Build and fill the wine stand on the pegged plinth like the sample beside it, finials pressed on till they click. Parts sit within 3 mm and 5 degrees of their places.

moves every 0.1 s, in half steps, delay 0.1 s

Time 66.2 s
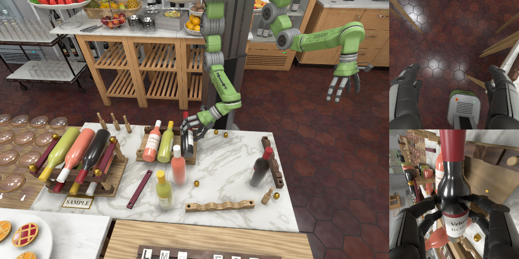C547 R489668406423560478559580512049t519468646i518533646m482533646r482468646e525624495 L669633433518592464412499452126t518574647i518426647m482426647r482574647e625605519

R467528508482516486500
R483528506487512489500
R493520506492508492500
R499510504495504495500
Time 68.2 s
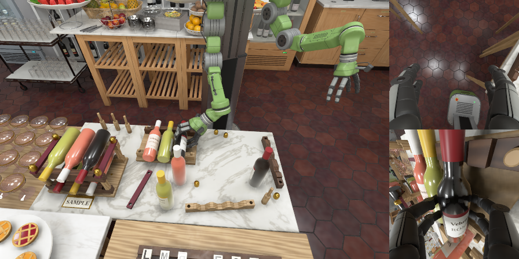C547 R483681407427565478568573494049t518468646i518533646m482534646r482468646e524625496 L669633433518592464412499452126t518574647i518426647m482426647r482574647e625605519

R503504503
hold
hold
hold
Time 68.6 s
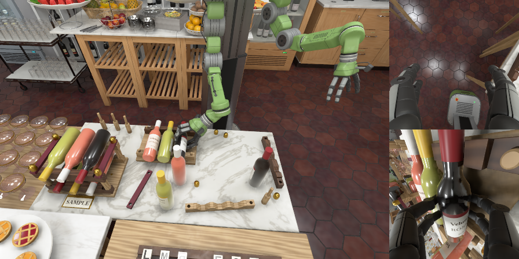C547 R483682407427565478567574494049t518468646i518533646m482533646r482468646e524625496 L669633433518592464412499452126t518574647i518426647m482426647r482574647e625605519

R499500502t500520495i500469490m500469490r500529492
R499498502t500501500i500500501m500500501r500501500
Rt500499500i500501500m500501500r500499500
Rt500499500i500501500m500501500r500499500
Rt500499500i500501500m500501500r500499500
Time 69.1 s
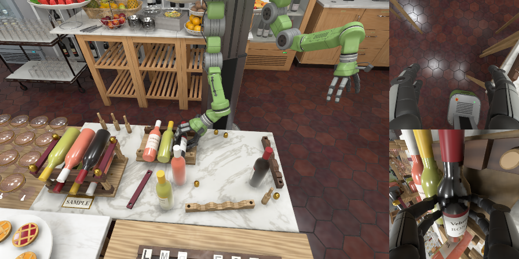C547 R483682407427565478568573494054t518466646i518536646m482536647r482466646e524625496 L669633433518592464412499452126t518574647i518426647m482426647r482574647e625605519

Rt500498500i500501500m500501500r500498500
Rt500495500i500504500m500503500r500495500
Rm500504500
Rm500502500
R499500502i500501500
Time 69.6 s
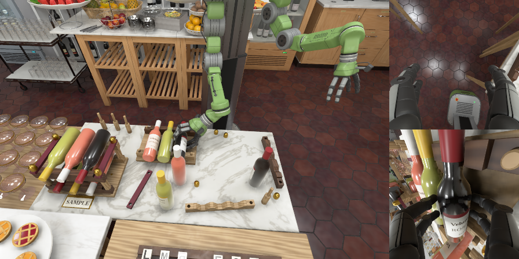C547 R483682407427565478568573494063t518461646i518539646m482540647r482461646e524625496 L669633433518592464412499452126t518574647i518426647m482426647r482574647e625605519

hold
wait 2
R511488503
R522478507
R536466511
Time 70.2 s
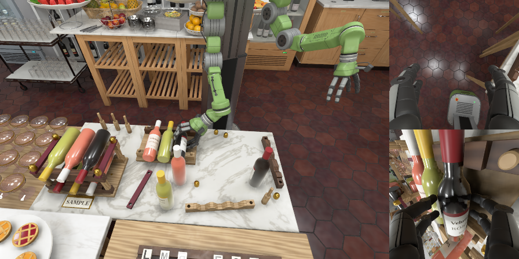C547 R484681407427565478568573494063t518460646i518539646m482540647r482461646e524625497 L669633433518592464412499452126t518574647i518426647m482426647r482574647e625605519

R545456513t500503500i500497500m500497500r500503500
R547436513502500493500t500508500i500492500m500492500r500508500
R534426514505500486500t500512500i500488500m500488500r500512500
R486432518507498480500t500504500i500494500m500494499r500506500
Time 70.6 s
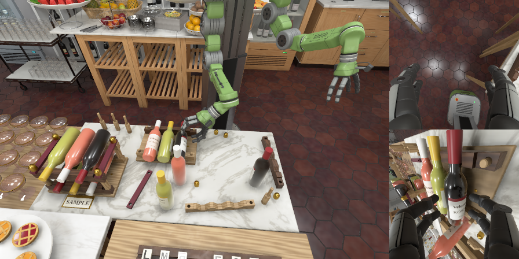C547 R493671410429567478570571495054t518465646i518535646m482535647r482465646e524624499 L669633433518592464412499452126t518574647i518426647m482426647r482574647e625605519

R436450525509498477500t500516496i500476494m500476493r500524494
R402470527510498475500t500503500i500497500m500497500r500503500
R392486530510498475500t500509498i500487497m500487497r500513497
R390494530510498473500t500496502i500507503m500507503r500493503
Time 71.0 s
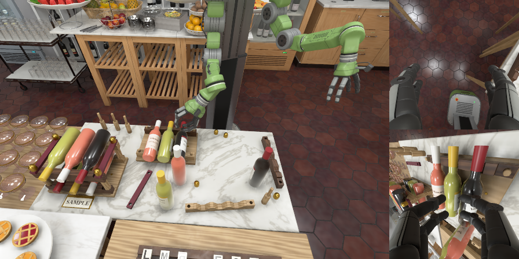C547 R483663414440578481579561500026t518478644i518519644m482519644r482481644e523622502 L669633433518592464412499452126t518574647i518426647m482426647r482574647e625605519

R390496530510498473500
R392496530510498473500
R392496530512498472500
R390496530511496470500
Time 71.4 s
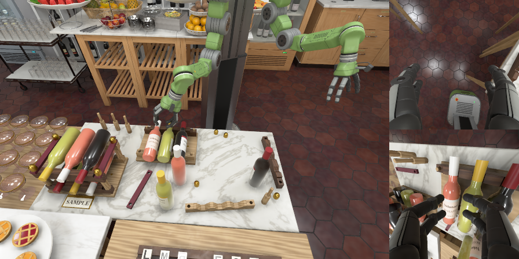C547 R458662420460591486591541506036t518474646i518525647m482525646r482475647e520621496 L669633433518592464412499452126t518574647i518426647m482426647r482574647e625605519

R390498530511496470500
R390498530510498473500
R390496530510498473500
R391496532510498475500
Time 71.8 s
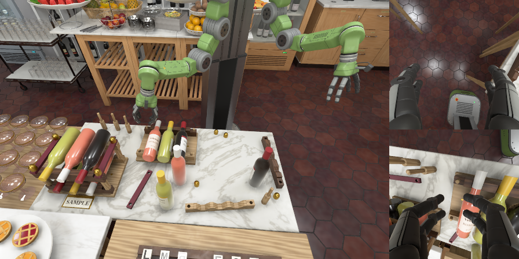C547 R436662426480598493597521510036t518474646i518526647m482526647r482474647e506617484 L669633433518592464412499452126t518574647i518426647m482426647r482574647e625605519

R396496530509498477500
R410496527508498482500
R425496523507498486500
R447496518504498491500
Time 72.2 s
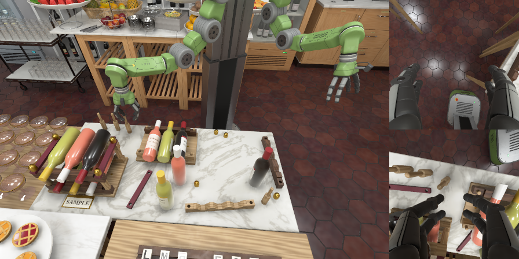C547 R416662431497600499599503512036t518474646i518526647m482526647r482474647e484606476 L668633433518592464412499452126t518574647i518426647m482426647r482574647e625605519

R464498513501500496500
R484498508
R495496503500500500500
hold
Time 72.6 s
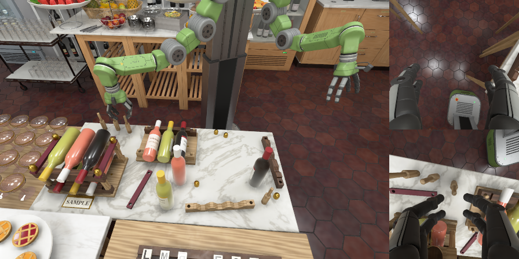C547 R409662433500600500599500513036t518474646i518526647m482526647r482474647e475600473 L669633433518592464412499452126t518574647i518426647m482426647r482574647e625605519

hold
hold
hold
R503500503
hold
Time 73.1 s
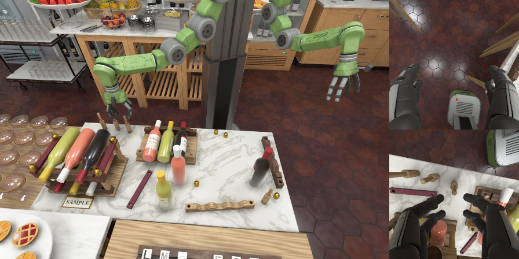C547 R409662433500600500599500513036t518474646i518526647m482526647r482474647e475600473 L669633433519592464412499452126t518574647i518426647m482426647r482574647e625605519

R503498503
hold
hold
R500514502
R501530504
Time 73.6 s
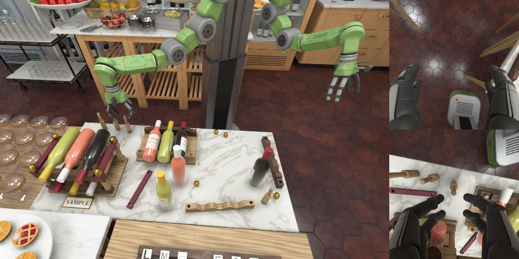C547 R410662433500600500599500513036t518474646i518526647m482526647r482474647e475600473 L669633433518592464412499452126t518574647i518426647m482426647r482574647e625605519

R501548504
R501558504
R501564504499500502500
R501562504
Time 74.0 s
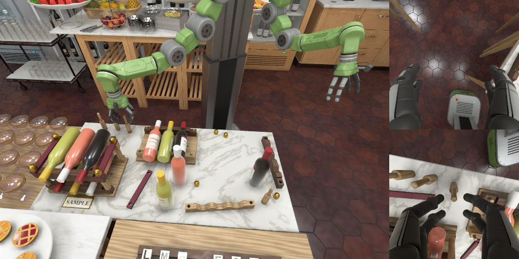C547 R409671433501600500599499513036t518474646i518526647m482526647r482474647e475602473 L669633433518592464412499452126t518574647i518426647m482426647r482574647e625605519

R500550502
R502538501t500502500i500497500m500497500r500503500
R502524501t500504499i500493498m500494498r500507498
R501516504t500516495i500476491m500477492r500524491
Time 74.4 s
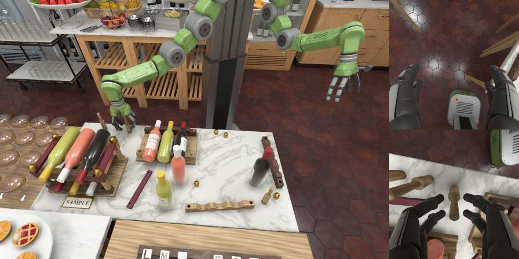C547 R409683433500600500599500513036t518474646i518526647m482526647r482474647e474603472 L669633433518592464412499452126t518574647i518426647m482426647r482574647e625605519

Rt500501500i500498500m500499500r500502500
Rt500510497i500485495m500485495r500515495
Rt500497502i500507503m500510504r500489504
Rt500496502i500505502m500503503r500496503
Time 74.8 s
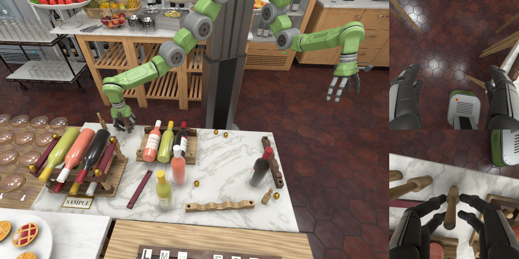C547 R409685433500600500599500513021t518480645i518517645m482514644r482487644e474603472 L669633433518592464412499452126t518574647i518426647m482426647r482574647e625605519

Rt500504499i500493498m500498500r500502500
Rt500521491i500469485m500473486r500528486
Rt500534482i500454470m500457471r500544470
Rt500534480i500455468m500464473r500537472
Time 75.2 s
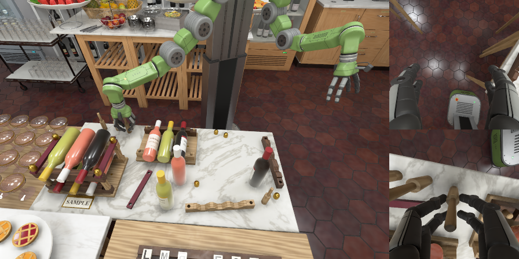C547 R409685433500600500599500513021t518480646i518517645m482513645r482487645e474603472 L669633433518592464412499452126t518574647i518426647m482426647r482574647e625605519

Rt500532482i500458472m500469479r500531478
Rt500529485i500461476m500472482r500528482
Rt500527487i500463478m500474484r500526484
Rt500525488i500465480m500476486r500525485
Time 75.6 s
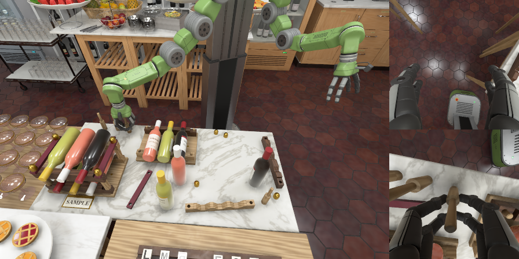C547 R409685433500600500599500513017t518482645i518515645m482505641r482496641e474603472 L669633433518592464412499452126t518574647i518426647m482426647r482574647e625605519

R500496502t500523490i500467483m500478488r500522487
R500488502t500522490i500469483m500479488r500521487
R502474501t500521491i500470485m500480489r500520489
R513452501500504500500t501520492i500471486m500482490r500518490
R525432500500508500500t501519492i500473487m500483491r500517491
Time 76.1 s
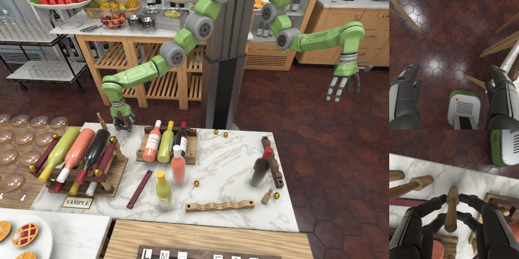C547 R410682433500600500599500513017t518482645i518515645m482506642r482496642e474603473 L669633433519592464412499452126t518574647i518426647m482426647r482574647e625605519

R547422496500512500500t500518493i500474488m500484492r500516492
R564420492500516500500t500517493i500476489m500486493r500514493
R578422489502520500500t500516494i500477490m500487494r500513493
R580424490501522498500t500515494i500479491m500489495r500511494
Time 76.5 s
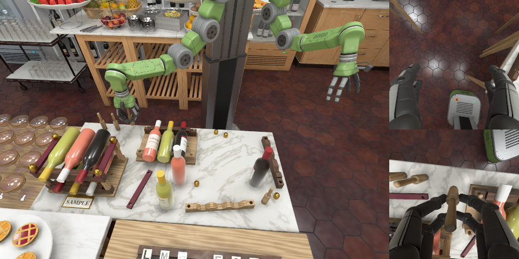C547 R420666432499600500600501503018t519481646i518515645m482506642r482495642e483607475 L669633433519592464412499452126t518574647i518426647m482426647r482574647e625605519

R582428489501524498500t500514495i500480492m500490496r500510495
R582430489501524498500t500513495i500481492m500491496r500509496
R588436488501524498500i500482493m500492496r500508496
R592444487500524498500t500512496i500483494m500493497r500507497
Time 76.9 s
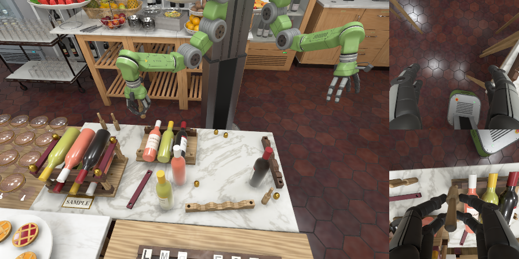C547 R436652430499600500599501487018t519481646i518515646m482506643r482495643e493608478 L669633433519592464412499452126t518574647i518426647m482426647r482574647e625605519

R598462487500524498500t500511496i500484494r500506497
R604480486501526498500i500485494m500494497
R606502486501526498500t500510497i500486494m500496498r500504498
R604522486502524500500t500509497i500487495r500503498
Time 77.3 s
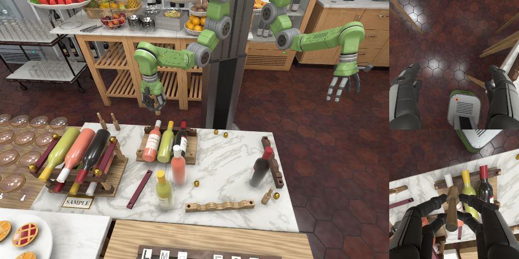C547 R456645427499600500595501469019t519481646i518515646m482507643r482495643e504608481 L669633433519592464412499452126t518574647i518426647m482426647r482574647e625605519

R600540487502522500500i501488496m500497499r500503499
R594552488500522498500t500508497i501489496m500498499r500502499
R592556489500522498500i501490496
R588556490500520498500t500507498i501490496m500499500r500502499
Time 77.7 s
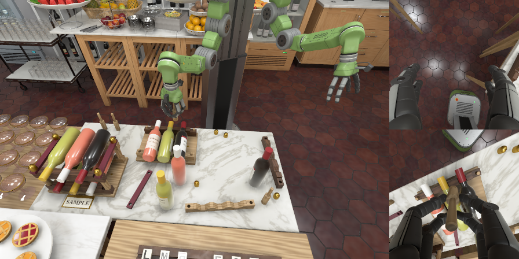C547 R476654424498600501589502454019t519481646i518515646m482507643r482494643e513615486 L669633433519592464412499452126t518574647i518426647m482426647r482574647e625605519

R578548490500516498500i501490496r500501499
R564540494500514498500
R547528496500510500500i501490496
R532520498500506500500i501491497r500501500
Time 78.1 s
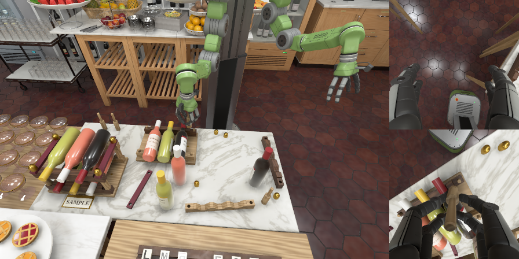C547 R492663422499600501583502445019t519480646i518515646m482507643r482493643e518621490 L669633433518592464412499452126t518574647i518426647m482426647r482574647e625605519

R516508498i501491497
R504502501i501491497
hold
Rt499506498i501492497m500500499r500501500
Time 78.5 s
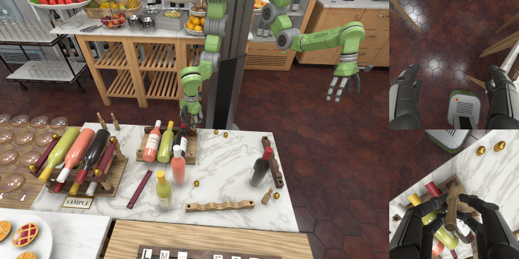C547 R495665421499600501582502443019t519480646i518516646m482507643r482493643e519622491 L669633433518592464412499452126t518574647i518426647m482426647r482574647e625605519

Ri501492497m500501500
Rt500505498i501493497r500499500
R501500504t500506498i501492497r500500499
R504502509i501491497m500499500r500501500
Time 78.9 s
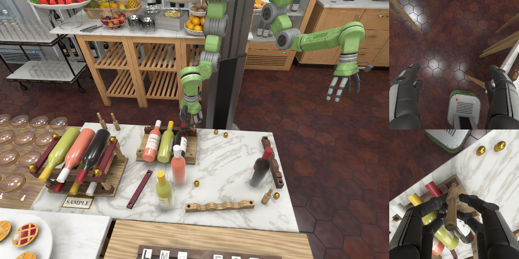C547 R495665421499600501582502443020t518480646i518516646m482508643r482493644e519622491 L669633433518592464412499452126t518574647i518426647m482426647r482574647e625605519

R507504513498500500500t500509497i501488495m500496498r500504498
R510506514t500510496i501486494m500494497r500506497
R507506513i501486495
R504506507t500511496i501486495m500494498r500506498
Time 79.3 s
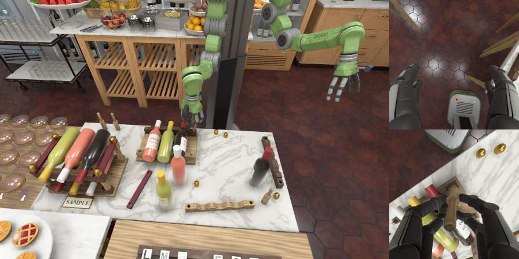C547 R496667423499600501582501443019t518481646i518515646m482507643r482494643e520623494 L669633433518592464412499452126t518574647i518426647m482426647r482574647e625605519

R500506502t500512496i501483494m500492497r500508497
R500506500t500513496i501482493m500491497r500509497
R500506502t500512496i501483493m500492497r500508497
R500508502t500510497i501485495m500495498r500505498
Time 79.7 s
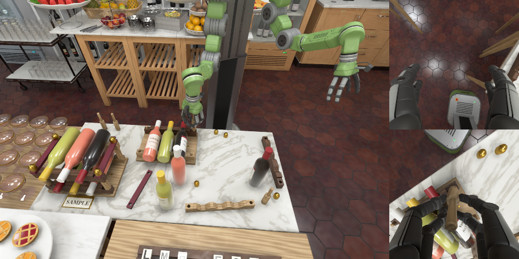C547 R496668423499600501582501443018t518481646i518516646m482507643r482495643e521623494 L669633433518592464412499452126t518574647i518426647m482426647r482574647e625605519

R500510502t500507497i501489496m500498499r500501499
R500512502t500506498i501492497m500501500r500499500
R501512504t500504499i501494498m500503501r500497501
R499512502t500504499i501495498m500504501r500497501
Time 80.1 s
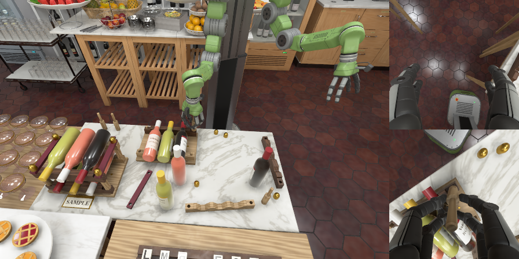C547 R496670423499600501582501443019t518481646i518516646m482508644r482493643e521624495 L669633433518592464412499452126t518574647i518426647m482426647r482574647e625605519

R499510502i501495498
Ri501495499r500498501
Rt500506498i501492498m500498500r500501500
Rt500508497i501489496m500494498r500505498
Ri501489496
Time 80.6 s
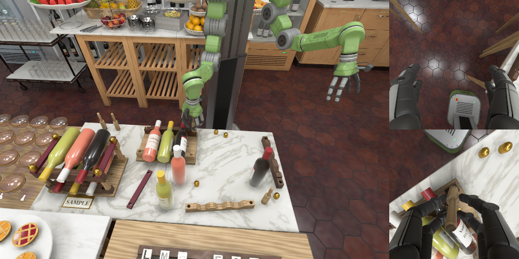C547 R496672424499600501582501443020t518480647i518516646m482511644r482491645e521624495 L669633433518592464412499452126t518574647i518426647m482426647r482574647e625605519

Rt500504499i501494498m500499499r500501499
R500498502t500499500i500501500m500503501r500497501
Rm500504501r500496501
Rt500498500i500502500m500505501r500496501
Rt500498500i500502500m500504501r500496501
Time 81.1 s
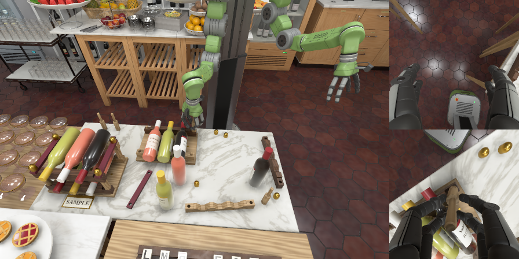C547 R496672424499600501582501443022t518479647i518517646m482509644r482492644e521624495 L669633433518592464412499452126t518574647i518426647m482426647r482574647e625605519

Rt500497500i500503500m500504500r500496500
Rt500497500i500505500m500508501r500490501
Rt500499500m500509501r500490501
Rm500508502r500491502
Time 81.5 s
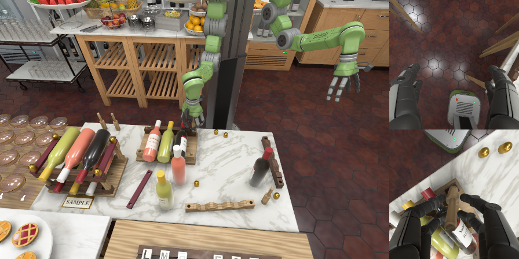C547 R496672424499600501582501443027t518477647i518519646m482514645r482487645e521624495 L669633433518592464412499452126t518574647i518426647m482426647r482574647e625605519

R500490502i500502500
R500476502
R500458502
R499442502m500501500r500499500
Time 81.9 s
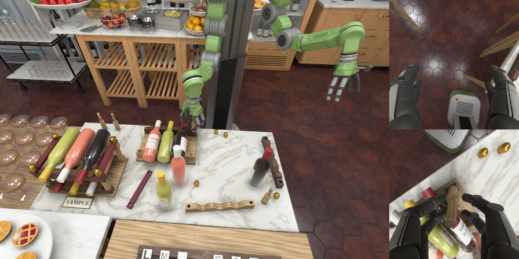C547 R496670424499600500582501443031t518476647i518523646m482522646r482477647e521624495 L669633433518592464412499452126t518574647i518426647m482426647r482574647e625605519

R499428502500502500500t500497500i500503500m500504500r500496500
R500418502498504500500
R490414502497508505500t500498500
R471416507496512507500
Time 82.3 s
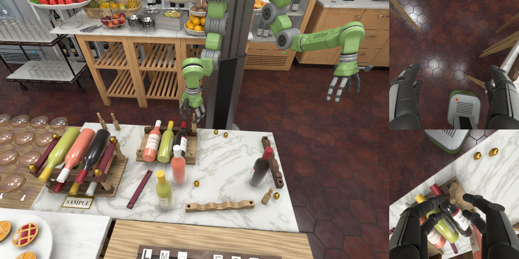C547 R496656424498600500582501442036t518474647i518525646m482525647r482475647e520619493 L669633433518592464412499452126t518574647i518426647m482426647r482574647e625605519

R442432515494516510500
R414460520494518510500
R398484520495520512500
R391496519493520512500
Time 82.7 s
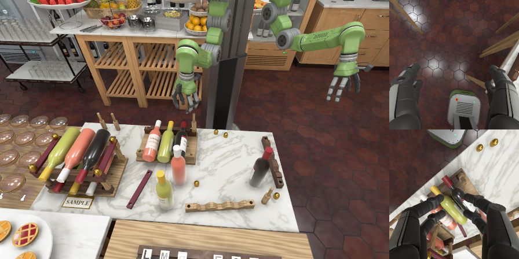C547 R488643425493600496576503435037t518473647i518526646m482526647r482474647e519613492 L669633433518592464412499452126t518574647i518426647m482426647r482574647e625605519

R389498520493522514500
R390498522493522514500
R390498524491522515500
R392500523491522515500
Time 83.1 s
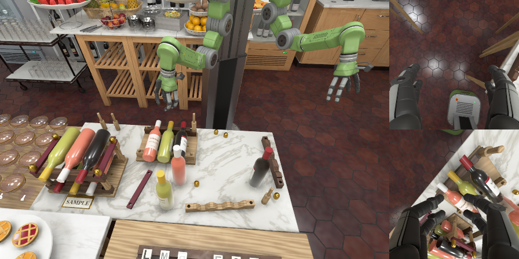C547 R463642429484598493564506423037t518473647i518526646m482526647r482473647e513616489 L669633433518592464412499452126t518574647i518426647m482426647r482574647e625605519

R392500523492524517500
R392500521492524517500
R392498521491524515500
R392500521491522515500
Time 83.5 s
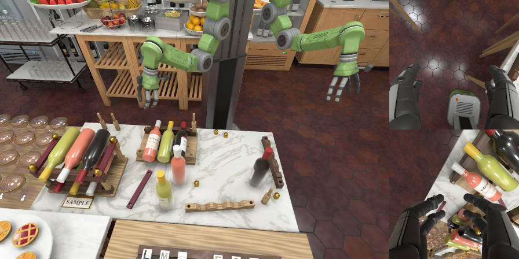C547 R440642433473596491550506414037t518473647i518526646m482526647r482473647e506618486 L669633433518592464412499452126t518574647i518426647m482426647r482574647e625605519

R392500521491522515500
R392500521491522515500
R391500519491522515500
R393506519491520515500
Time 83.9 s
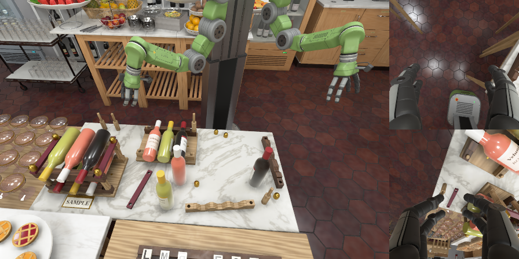C547 R418642437463593491535505407037t518473647i518526646m482526647r482473647e497617484 L669633433518592464412499452126t518574647i518426647m482426647r482574647e625605519

R398520520491520515500
R406540520491520515500
R425556515493516512500
R452564508494512510500
